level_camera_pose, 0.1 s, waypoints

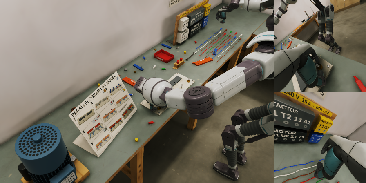R 804 933 2059, -1 100 -1, -20 0 98, 23, tips 25 28 133, 25 89 135, 8 54 93. L 146 1074 1028, 0 100 0, -94 0 -35, 19, tips 24 -30 133, 25 -86 134, 9 -54 92. Base. Camera 1085, 0 67 74, 100 0 0
R701733765499600499480500598023t500500500i500500500m500500500 L537769507500600500406500465019t500500500i500500500m500500500 B500500500

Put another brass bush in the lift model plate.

L537769507500600500406500465011t501495498i501505499m500500496
